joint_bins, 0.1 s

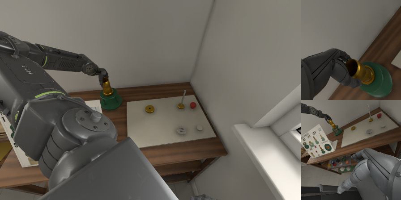R joints 7 47 -41 136 83 -67 40, 204 -28 1015, -79 44 -42, 60 70 -39, 81, tips 13 -10 103, 18 89 104, 3 89 105, -11 90 102, -24 88 86. L joints 46 113 -88 88 85 -19 35, 274 709 1010, -2 0 -100, -72 -69 1, 60, tips 13 -3 104, 18 -76 105, 4 -75 105, -11 -76 102, -24 -77 91. Torso joints 833. Base. Head 50 47. Camera 102 63 1502, 43 52 -73, 77 -64 0

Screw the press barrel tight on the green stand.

128 128 128 128 128 128 128 255 128 128 128 128 128 128 128 128 128 128 128 128 128 128 128 127 125 134 132 113 104 165 191 128 128 128 128 128 128 128 128 128 128 128 128 128 128 128 128 128 128 128 128 128
